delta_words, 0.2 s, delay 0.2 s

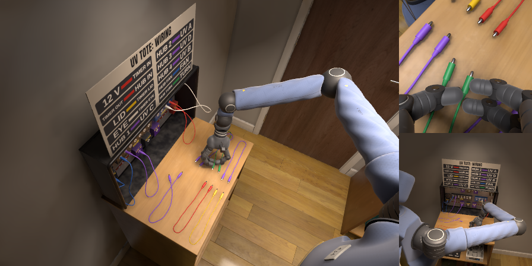R 149 1123 669, -8 93 -36, -99 -11 -6, 3, tips 0 -15 159, 15 14 160, -15 7 159. Base. Camera 1132, 5 79 61, 100 -7 0

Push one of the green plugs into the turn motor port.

R right 1 tipaway 0 close 3t500508496i500494497m500495498 B500500500
